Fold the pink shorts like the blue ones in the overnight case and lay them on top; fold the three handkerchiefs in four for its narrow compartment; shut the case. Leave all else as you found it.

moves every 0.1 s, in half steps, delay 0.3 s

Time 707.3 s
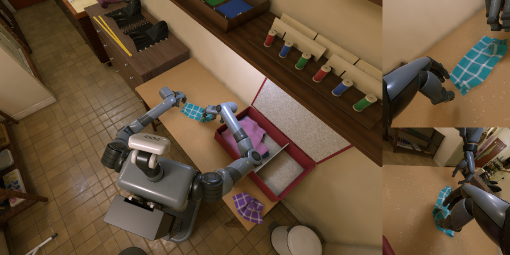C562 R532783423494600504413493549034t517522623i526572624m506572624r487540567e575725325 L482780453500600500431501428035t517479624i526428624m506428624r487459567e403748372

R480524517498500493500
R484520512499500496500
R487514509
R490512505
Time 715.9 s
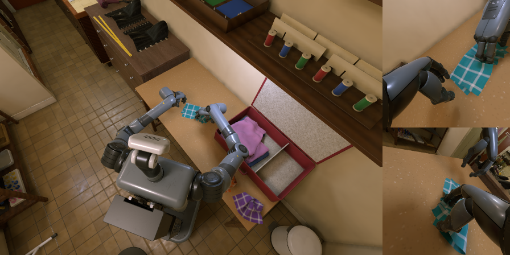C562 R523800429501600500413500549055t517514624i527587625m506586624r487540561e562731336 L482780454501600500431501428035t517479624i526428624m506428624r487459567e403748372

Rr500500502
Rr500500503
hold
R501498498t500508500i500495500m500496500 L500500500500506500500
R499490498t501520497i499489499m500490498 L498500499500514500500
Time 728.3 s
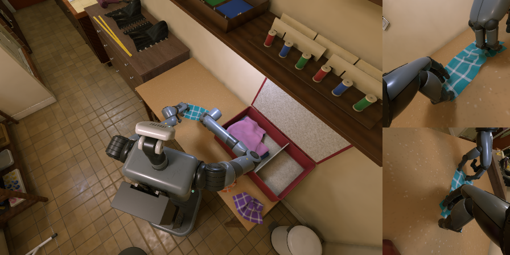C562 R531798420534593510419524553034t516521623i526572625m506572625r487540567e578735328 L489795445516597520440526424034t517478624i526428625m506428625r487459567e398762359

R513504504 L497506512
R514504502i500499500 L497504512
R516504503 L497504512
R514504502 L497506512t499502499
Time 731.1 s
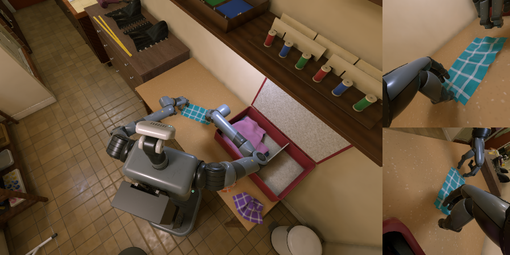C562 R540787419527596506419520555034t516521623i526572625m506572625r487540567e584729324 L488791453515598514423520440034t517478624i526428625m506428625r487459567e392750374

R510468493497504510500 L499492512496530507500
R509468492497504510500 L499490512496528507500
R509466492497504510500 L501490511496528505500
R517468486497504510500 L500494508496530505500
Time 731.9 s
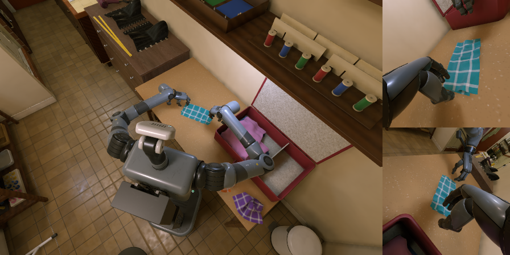C562 R544773415513599502420509560034t516521623i526572625m506572625r487540567e589723318 L488787457509600503402509480034t517478624i526428625m506428625r487459567e396735390

R539472474498506506500 L499508502501532504500
R539472472498506506500 L499508502501534504500
R539472472498506506500 L502508501501534504500
R539470472498506506500 L502508501500532506500
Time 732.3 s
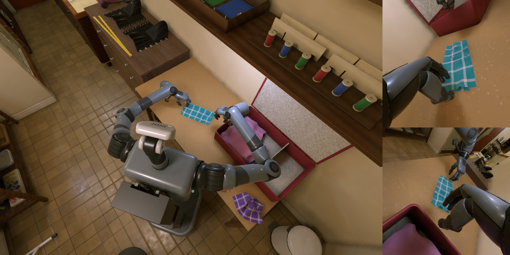C562 R552766409507600501423505563034t516521623i526572625m506572625r487540567e593719310 L488789457506600501400505506034t517478624i526428625m506428625r487459567e403733394

R539470474498506508500 L501508502500532506500
R531478480498504506500e506474473 L500504500501526504500
R515490492499502502500e503482488
L500500500500502500500
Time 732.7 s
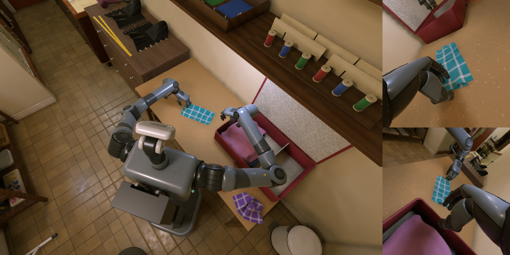C562 R561759403503600501426502567034t516521623i526572625m506572625r487540567e595713301 L488791457502600500405502531034t517478624i526428625m506428625r487459567e413730397

hold
hold
L502506499
L506512495
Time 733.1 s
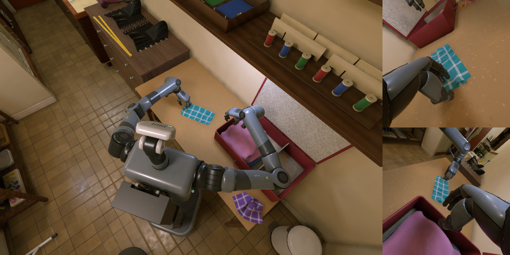C562 R565756400500600500427500568034t516521623i526572625m506572625r487540567e596709298 L488792457501600500409500542034t517478624i526428625m506428625r487459567e418728399

L507514496
L507512496
L507512496
L507512496
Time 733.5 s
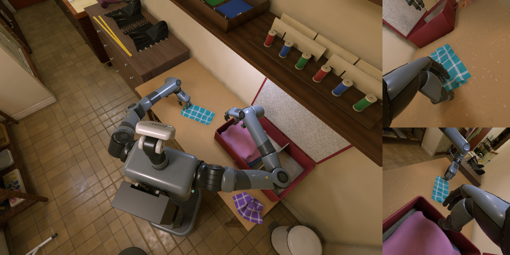C562 R565756400500600500427500568034t516521623i526572625m506572625r487540567e596709298 L489793457501600500409501542034t517478624i526428625m506428625r487459567e419729398

L505508497
hold
hold
hold
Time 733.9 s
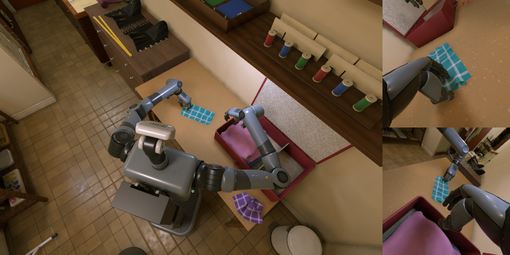C562 R565756400500600500427500568034t516521623i526572625m506572625r487540567e596709298 L491796456501600500409500542034t517478624i526428625m506428625r487459567e421729398

hold
L500502500
L500504500
L500506500
L500506500
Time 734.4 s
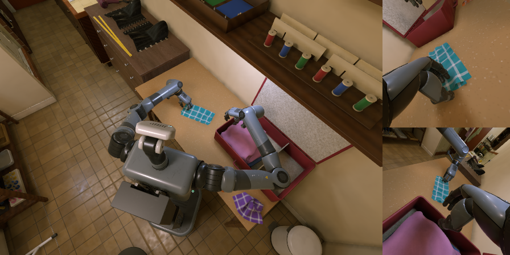C562 R565756400500600500427500568034t516521623i526572625m506572625r487540567e596709298 L491796456501600500409500542034t517478624i526428625m506428625r487459567e421729398

L498506499499500502500m500499500
L498508499
Lm500499500
L498506499
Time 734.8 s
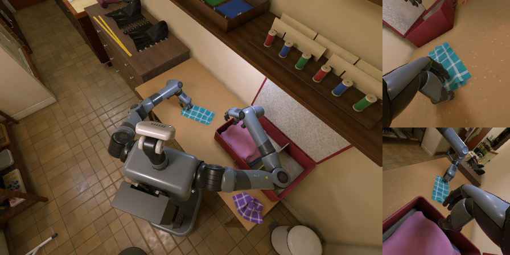C562 R565756400500600500427500568034t516521623i526572625m506572625r487540567e596709298 L491797456501600500409501542034t517478624i526428625m506429625r487459567e422730398

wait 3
L498506499501500498500
L498508499497500495500
L498508501497500495500
L498508499
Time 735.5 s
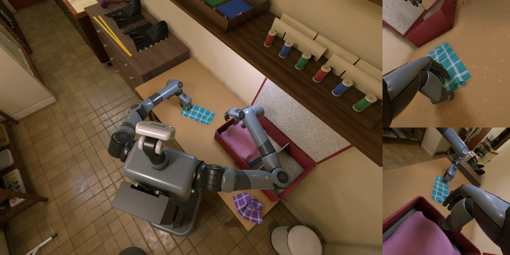C562 R565756400500600500427500568034t516521623i526572625m506572625r487540567e596709298 L491797456501600500409501542034t517478624i526428625m506428624r487459567e422729398

L498508499
L498508499498500499500
hold
Lt499501500
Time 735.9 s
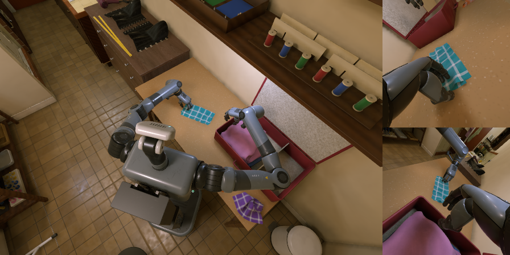C562 R565756400500600500427500568034t516521623i526572625m506572625r487540567e596709298 L491797456503600499410503542034t517478624i526428625m506428625r487459567e422730398

L498506499
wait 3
L500508500501500502500
hold
L498508499t499501500
L498508499
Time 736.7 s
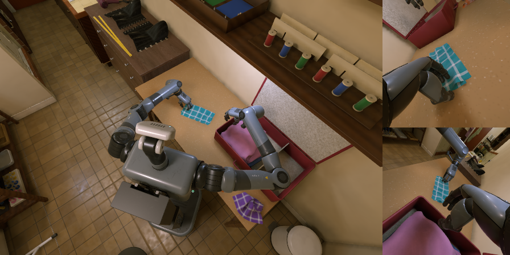C562 R565756400500600500427500568034t516521623i526572625m506572625r487540567e596709298 L491797456503600499410504542034t517478623i526428625m506428625r487459567e422730398

hold
L498510499
hold
Lt499501501
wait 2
L500510500t500495500i500505500m500505500
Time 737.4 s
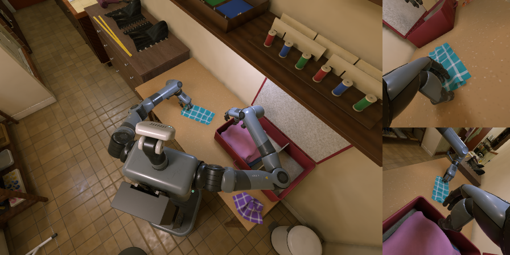C562 R565756400500600500427500568034t516521623i526572625m506572625r487540567e596709298 L491797456502600500409502542034t517478624i526428625m506428624r487459567e422730398

R499502502 L501510498499500502500t500494500
L502510499i499505500m500505500
L502508499t500493499i499506500m500505500
L503508497t500492499m500505500
L503508497500500500500i499506500m500505500
Lt500496500i499506500m500505500
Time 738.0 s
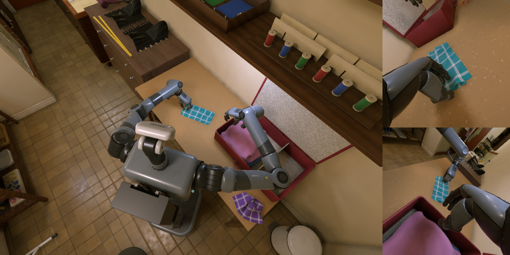C562 R565756400500600500427500568034t516521623i526572625m506572625r487540567e596709298 L491797456501600500409501542029t517477624i525432625m506432624r487459567e423730398

L498510499t500496500i499506500m500505500
L500510500t500496500i499507499m500505500
Lt500495500i500502499m500505500
L498510501t500495500m500505500
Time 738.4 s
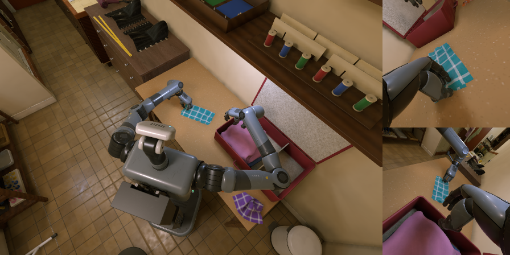C562 R565757400500600500427500568034t516521623i526572625m506572625r487540567e596709298 L492797455501600500410501543016t517470624i525438625m506438625r487459567e423730398

L498508499t500495500m500505500
L501510498t500494500m500505500
L502510499t500493499m500505500
Lt500492499m500506500
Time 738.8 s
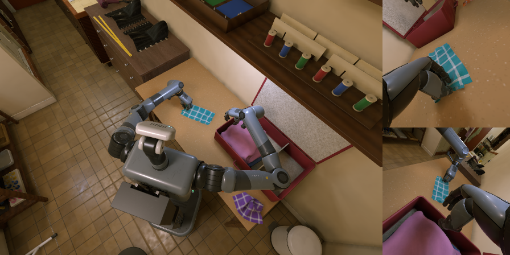C562 R565757400500600500427500568034t516521623i526572625m506572625r487540567e596709298 L493797455501600500409501542007t517466624i525441625m506444625r487459567e423730398

L503510497t500491499
L502510499t500492499m500501499
L500510500t501488496i500503499m500504497
Lt503475490i499510497m500511494r500500497
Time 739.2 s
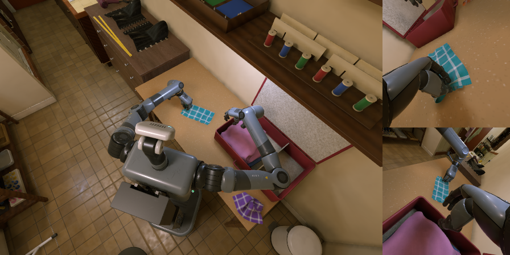C562 R565756400500600500427500568034t516521623i526572625m506572625r487540567e596709298 L493797455501600500409501542001t517463625i525441624m506450625r487459567e423730398

Lt505464482i499516494m500518490
L501508498t505462480i499516493m500519489r500500497
Lr500500497
Lr500500497
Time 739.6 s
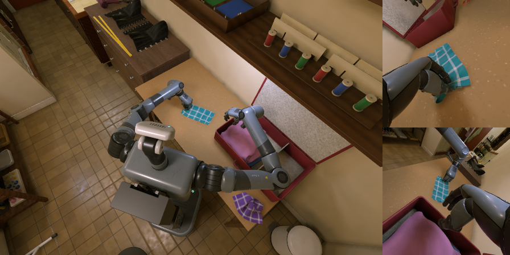C562 R565756400500600500427500568034t516521623i526572625m506572625r487540567e596709298 L493797455501600500409501542000t517461625i524443624m506450625r487459566e423730398

Lr500500497
Lr500500497
L502504499
L506498495r500499497
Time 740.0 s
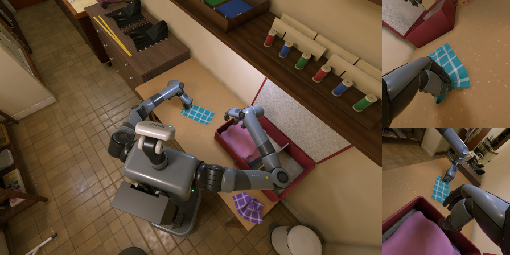C562 R565756400500600500427500568034t516521623i526572625m506572625r487540567e596709298 L494797455501600500409501542000t517461624i524444624m506451625r487459562e423730398

L508494494i499514494
L508488494
L508486494r500499499
L508486494
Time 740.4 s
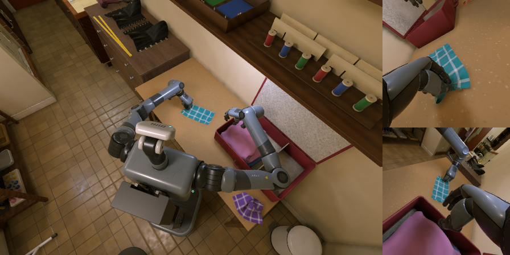C562 R565757400500600500427500568034t516521623i526572625m506572625r487540567e596709298 L494796454501600500409501542000t517461624i524445623m506450625r487459559e423730398

L510486495499500502500
L510486495
L514482494501502502500
L517480490503502505500
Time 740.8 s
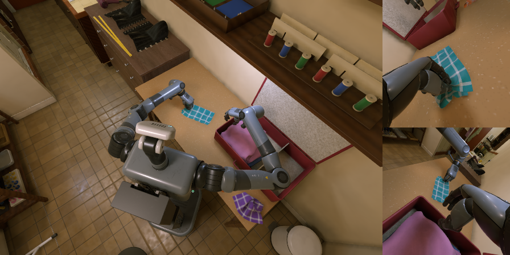C562 R565757400500600500427500568034t516521623i526572625m506572625r487540567e596709298 L496794453501600500409501542000t517461624i524445623m506450625r486458557e422730398

L524478488502500507500
L524478488504500509500
L524476488504500509500
L522478488504500509500
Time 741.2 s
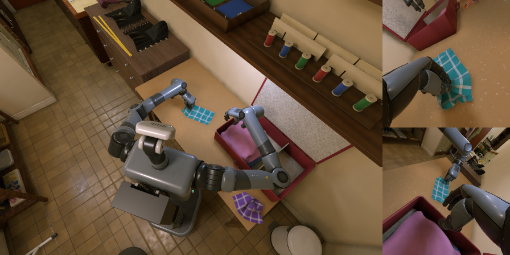C562 R565757400500600500427500568034t516521623i526572625m506572625r487540567e596709298 L499790452498600501410498543000t517461624i524445623m506450625r486457557e422729398

L524478488504500507500
L524478490506500508500
L522478490504500509500
L524476488504500509500
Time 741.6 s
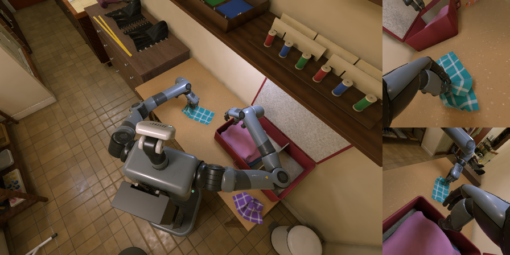C562 R565757400500600500427500568034t516521623i526572625m506572625r487540567e596709298 L504785449491600503410490542000t517461624i524445623m506450625r486457557e424727399

L524476488504502507500
L524478488504502507500
L522478490504500509500
L522478488504500509500
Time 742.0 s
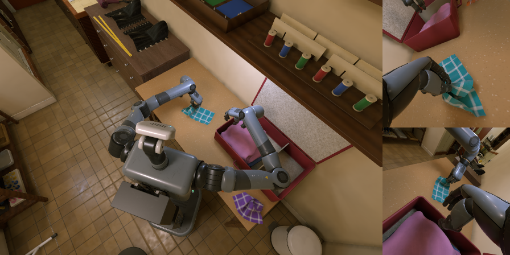C562 R565757400500600500427500568034t516521623i526572625m506572625r487540567e596709298 L509780447484599507411483542000t517461624i524445623m506450625r486457557e428725400

L519482491504500507500
hold
hold
hold
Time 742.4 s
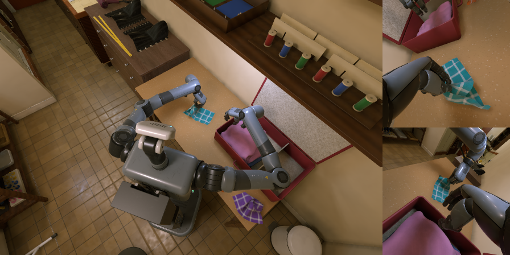C562 R565757400500600500427500568034t516521623i526572625m506572625r487540567e596709298 L514775445478597510412476542000t517461624i524445623m506450625r486457557e432722400

hold
hold
hold
hold
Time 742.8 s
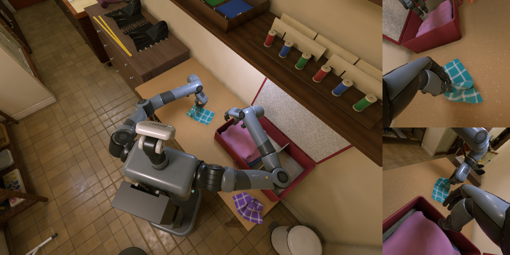C562 R565757400500600500427500568034t516521623i526572625m506572625r487540567e596709298 L515774444476597511413474541000t517461624i524445623m506450625r486457557e434721400

L491504504499500496500
L481510509498500493500
L476514512496500493500
L476514512495500490500
L478514510496500491500
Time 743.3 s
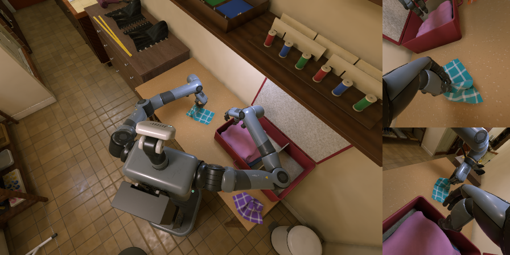C562 R565757400500600500427500568034t516521623i526572625m506572625r487540567e596709298 L514774444478597511412475541000t517461624i524445623m506450625r486457557e433721400

L478514510496500493500
L478512510496500493500
L478512510496500491500
L478514510496500491500
